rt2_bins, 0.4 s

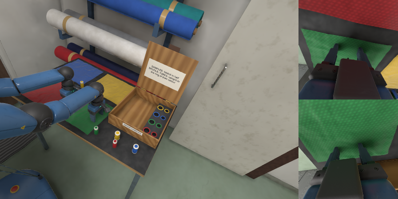R 616 -22 14, 0 0 -100, 96 28 0, 61. L 560 170 13, 0 0 -100, 96 28 0, 61. Base. Camera 293 -526 753, 65 37 -67, 65 -73 22

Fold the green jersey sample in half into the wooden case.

0 128 128 128 128 128 128 98 128 128 128 128 128 128 95 128 128 128
